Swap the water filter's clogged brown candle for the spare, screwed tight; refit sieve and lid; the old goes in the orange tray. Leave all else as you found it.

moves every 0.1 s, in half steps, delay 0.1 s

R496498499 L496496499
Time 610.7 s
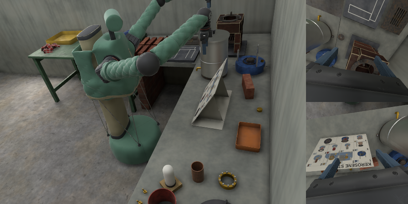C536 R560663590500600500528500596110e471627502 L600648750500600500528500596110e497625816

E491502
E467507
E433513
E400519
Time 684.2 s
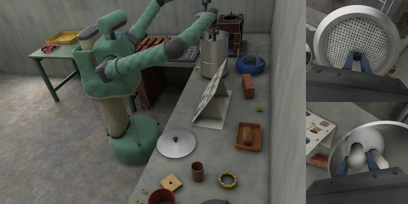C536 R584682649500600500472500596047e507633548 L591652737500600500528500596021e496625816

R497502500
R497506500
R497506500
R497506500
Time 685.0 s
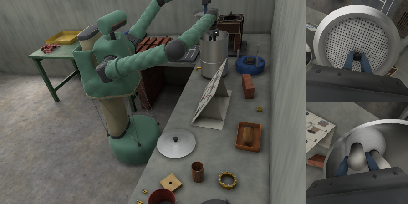C536 R584686650500600500472500596047e508635548 L591652737500600500528500596021e496625816

R497508500
R497506500
R496506498
R498506497
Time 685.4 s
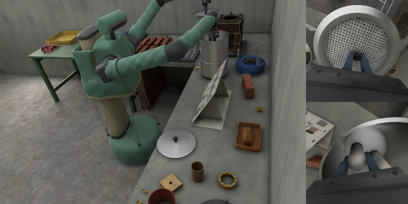C536 R584688650500600500472500596047e508637548 L591652737500600500528500596021e496625816

R498504497
R496494498
hold
hold
hold
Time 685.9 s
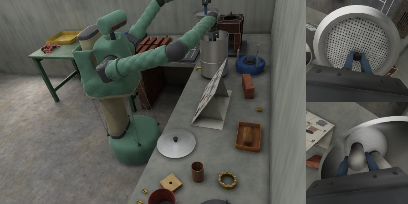C536 R584688650500600500472500596047e508637548 L591652737500600500528500596021e496625816

hold
hold
R496496498500546500500
R496496498500592500500
R496496498500612500500e500480517
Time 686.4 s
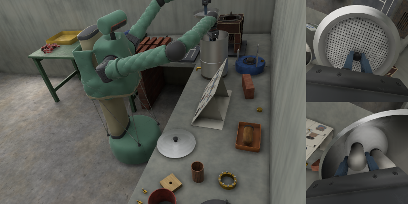C536 R584688650500600500493500600047e508636548 L591652737500600500528500596021e496625816

R496496498500616500500
R496496498500616500500e498474521
R495496496500616500500
R495496496500618500500
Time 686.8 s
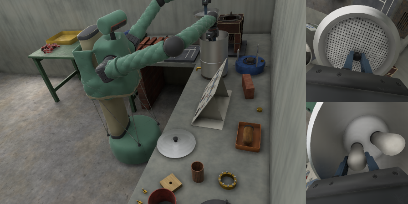C536 R584688650500600500569500572047e506630549 L591652737500600500528500596021e496625816

R495496496500616500500e497472522
R494496495500616500500
R494496495500616500500
R494496495498616501500e496468528
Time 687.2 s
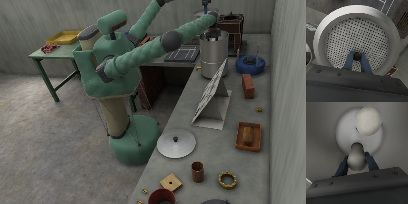C536 R585688650500600501600500498047e504622551 L591652738500600500528500596021e496625816

R492496496498618501500e495464534
R492496496498616501500e495466534
R491496494498618501500e495466536
R491496494498616501500e494466539
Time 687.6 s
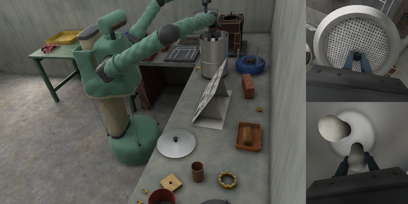C536 R585689650501600501565500424047e501614555 L591652737500600500528500596021e496625816

R489496496500616503500e495466544
R490496497500618503500
R490496497500618503500
R490496497500616503500
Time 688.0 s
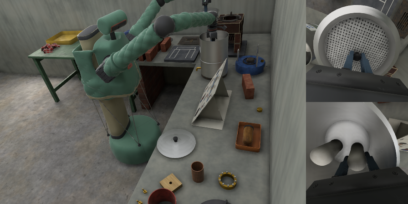C536 R585689650501600500486501401047e496604561 L591652737500600500528500596021e496625816

R490496497500616503500e493468555
R492496499500616503500e493466560
R492496499501618502500
R492496499501616502500e490470567
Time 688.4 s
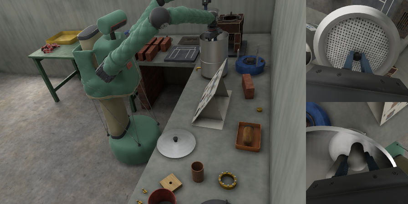C536 R585689650501600500412501452047e491592572 L591652737500600500528500596021e496625816

R492496499501618502500
R492496499498616501500
R493496500498608501500
R493496500498572501500
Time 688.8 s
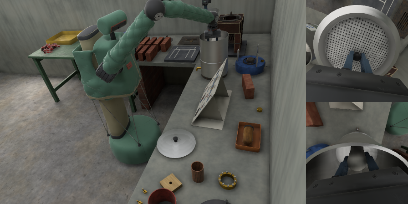C536 R585689650500600500403500523046e487585581 L591652737500600500528500596021e496625816

hold
hold
hold
R496496498500500500500
hold
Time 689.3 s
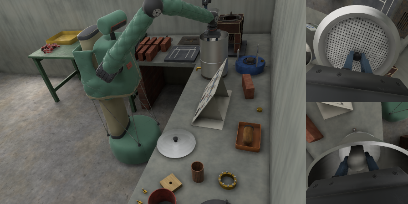C536 R585689650501600500410500543046e484582587 L591652737500600500528500596021e496625816

hold
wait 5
R496496498500500500512
hold
hold
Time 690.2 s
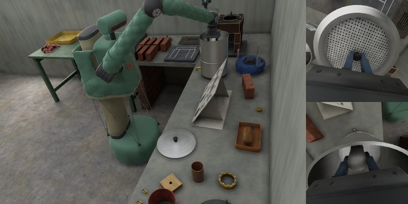C536 R585689650501600500410500543046e485582587 L591652737500600500528500596021e496625816

hold
R499498498
R497498500500472500500
R496498501498426501500e543556443
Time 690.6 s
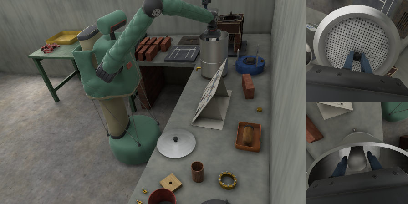C536 R584689649500600500410500543058e485582587 L591652737500600500528500596021e496625816

R496498498498396501500
R498500494500386500500
R496496498502388499500
R496494501500386500500
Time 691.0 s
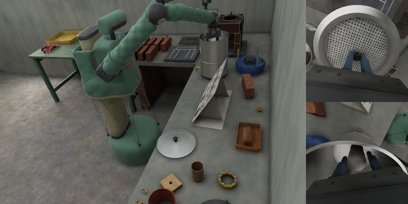C536 R584689649500600500405500470058e492593570 L591652737500600501528499596021e496625816

R496496501500384500500
R497498500500386500500
R498498497500382500500
R499496498500386500500
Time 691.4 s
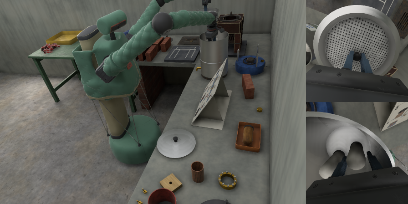C536 R584689650500600500450500413058e496602563 L591652738500600500528500596021e496625816

R497496500500384500500e531558482
R497496500500384500500
R496496501500384500500
R497498500500384500500e526556488
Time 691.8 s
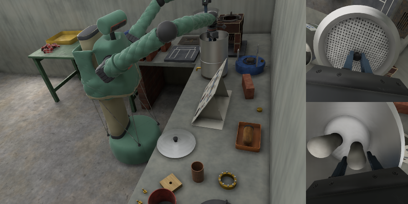C536 R584688649500600500530500405058e500612556 L591652737500600500528500596021e496625816

R498498497500384500500
R496496498501384502500e522550493
R497498500501384502500
R497496500500386500500
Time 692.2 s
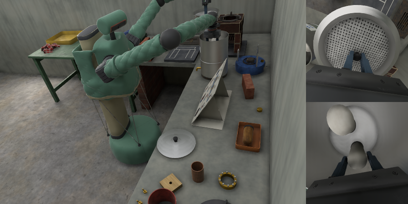C536 R584689649500600500591500460058e503621552 L591652737500600500528500596021e496625816

R497498500500386500500e520548500
R497496500500386500500
R497496500500384500500
R496496498500384500500e518544501
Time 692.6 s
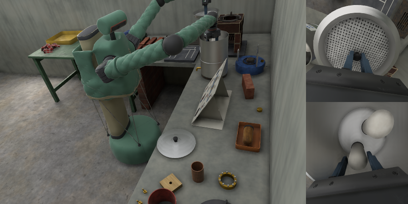C536 R584688650500600500592500540058e506629550 L591652737500600500528500596021e496625816

R498498497500384500500
R499496498500384500500e515534506
R497498500500384500500
R497494500500384500500
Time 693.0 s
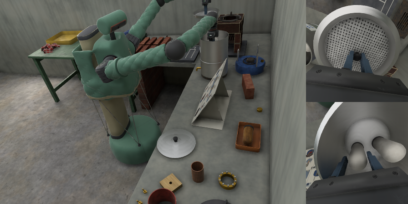C536 R584688649500600500522500598058e508637548 L591652737500600500528500596021e496625816

R496498498500412500500
R496496498500458500500
hold
R497496500500500500460
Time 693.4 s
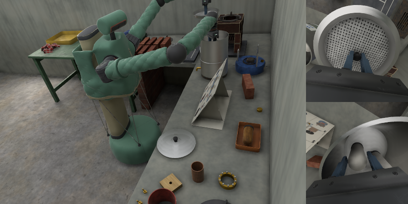C536 R584688649500600500472500596058e509640547 L591652737500600500528500596021e496625816

R499498498500502500460
R499498498500500500460
R497498500500500500460
R497498500500500500490
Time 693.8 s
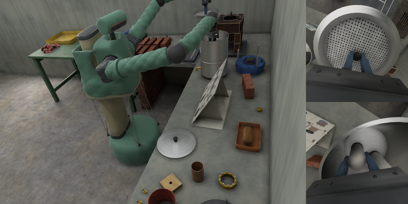C536 R584688650500600500472500596046e509640547 L591652737500600500528500596021e496625816

R497498500500530500490
R497498500500574500490e502490513
R499498498500604500500
R498498497500614500500e498478514
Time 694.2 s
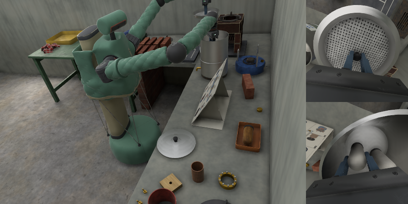C536 R584688650500600500496500600046e509638548 L591652737500600500528500596021e496625816

R498498497500616500500
R498498497500616500500
R496498495500614500500e498474517
R496498495499614498500
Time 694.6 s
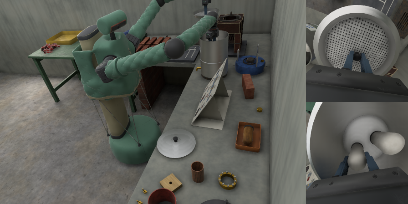C536 R584688650500600500571500570046e507632549 L591652738500600500528500596021e496625816

R495498494497614500500
R495498494497618500500e497474522
R494498492498618501500e495468524
R492498493498618501500e495466526
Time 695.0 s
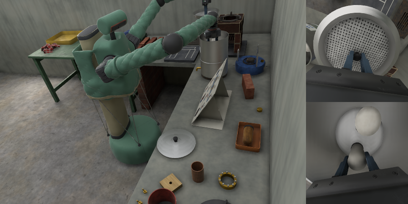C536 R585688650500600501600500495046e505625551 L591652738500600500528500596021e496625816

R492498493498614501500e496470528
R491498494498616501500e497470532
R491498494498614504500e495470534
R489498496498616504500e495468536
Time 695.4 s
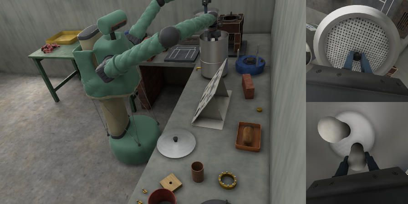C536 R585688650501600501554500416046e500614555 L591652737500600500528500596021e496625816

R489498496500616503500e496468538
R488498497500614503500e496470538
R488498497500614503500e494468542
R489498498500612503500e495470546
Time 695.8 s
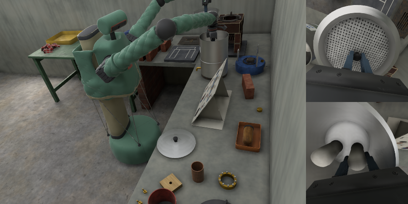C536 R585689650501600500474501404046e497604561 L591652737500600500528500596021e496625816

R489498498500616503500e494468549
R490498500500614503500e492468553
R490498500501616502500e492468556
R490498500501614502500e491470559
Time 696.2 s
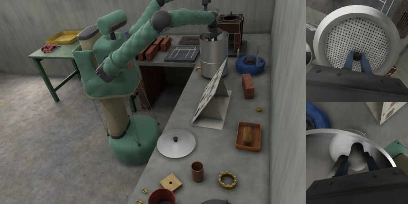C536 R585689649501600500410501456046e492594569 L591652737500600500528500596021e496625816

R491498502500614503500
R491498502500612503500
R493498500500588503500
R494496502500542503500
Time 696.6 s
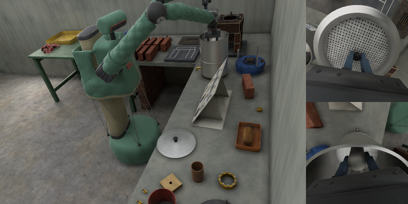C536 R584689649501600500406501534046e487586580 L591652737500600500528500596021e496625816

hold
hold
R496496501501500502512
hold
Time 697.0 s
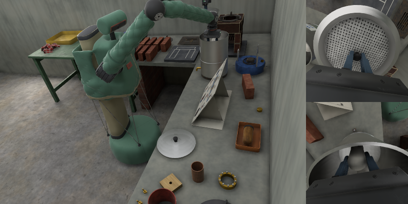C536 R584689649501600500410501544046e487585581 L591652737500600500528500596021e496625816

hold
hold
R496498498500498500500
R496498498500470500500
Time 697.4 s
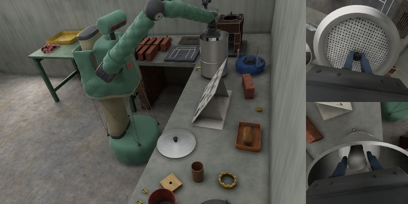C536 R584689650500600500410500544058e487585581 L591652738500600500528500596021e496625816

R496498498500426500500
R498498497500396500500
R498498497500384500500
R497496500500384500500e539560461
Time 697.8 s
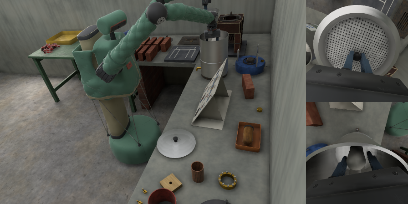C536 R584689650500600500400500501058e490590574 L591652737500600500528500596021e496625816

R497496500500386500500
R497496500500384500500
R497498500500384500500
R499496498500384500500e532558476
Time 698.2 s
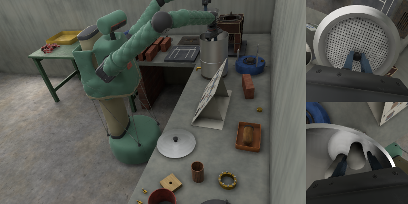C536 R584689650500600500433500426058e495600564 L591652737500600500528500596021e496625816

R496498498500384500500
R496496498500384500500
R497498500502386499500e528558484
R497496500500384500500
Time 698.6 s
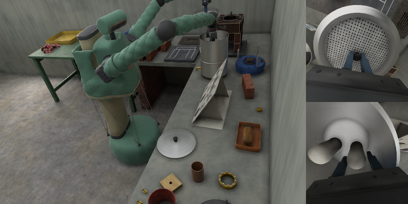C536 R584688649500600500521500402058e500613556 L591652737500600500528500596021e496625816

R496498498500386500500
R499496498500384500500e526556491
R499498498500384500500
R497496500500384500500e522548499
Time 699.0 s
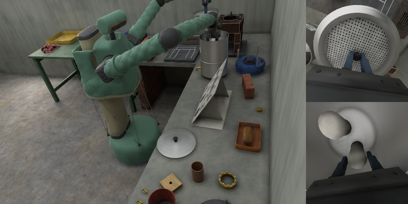C536 R584688650500600500587500450058e503622552 L591652737500600500528500596021e496625816

R496498501501386502500
R496496498500386500500
R496498498500386500500e520546500
R498496497500384500500
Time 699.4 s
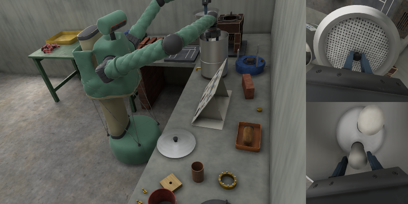C536 R584688650500600500598500521058e505628550 L591652737500600500528500596021e496625816

R497496500500386500500e519542506
R497496500500386500500
R497498500500384500500e516536508
R499498498500416500500
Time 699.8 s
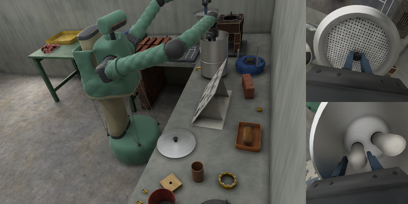C536 R584688650500600500540500591058e508636548 L591652737500600500528500596021e496625816

R499496498500460500500
R496496498
R496496498500498500460
R497496500500500500460
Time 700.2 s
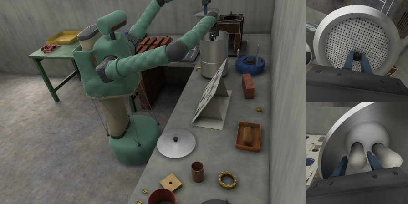C536 R584688650500600500513500599058e508637548 L591652737500600500528500596021e496625816

R497496500500500500460
hold
R498498497500502500490
R498498497500530500490
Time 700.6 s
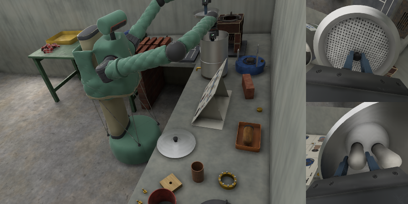C536 R584688650500600500513500599049e508637548 L591652737500600500528500596021e496625816

R498498497500574500490
R498498497500606500500e499480516
R498498497500616500500
R496498495500616500500
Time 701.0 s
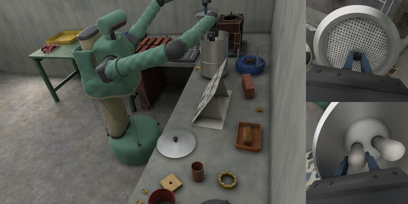C536 R584688650500600500555500584049e507634548 L591652737500600500528500596021e496625816

R496498495500616500500e498476517
R495498494500616500500
R494498495500618500500
R494498495498616501500e497472522
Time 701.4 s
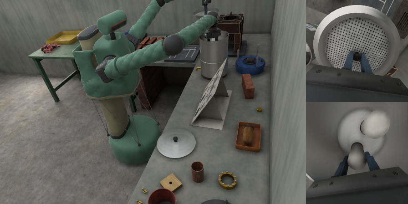C536 R585688650500600501600500506049e505626550 L591652738500600500528500596021e496625816

R492498493498618501500e495466526
R492498493498618501500e494466529
R491498494498618501500
R491498494498618501500
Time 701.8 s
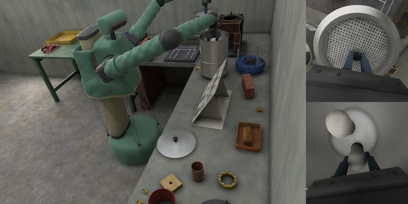C536 R585688650500600501578500438049e502619552 L591652737500600500528500596021e496625816

R489498496500616503500
R489498496500620503500e494464539
R489498496500618503500
R488498497500616503500
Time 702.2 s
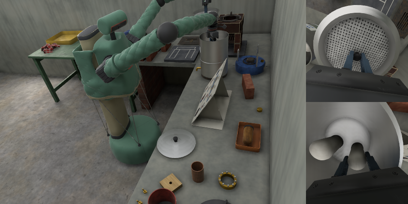C536 R585688650501600501505501400049e499610557 L591652737500600500528500596021e496625816

R489498498500614503500
R489498498500616503500e493466550
R489498498500618503500e492464556
R490498500501618502500e491466559
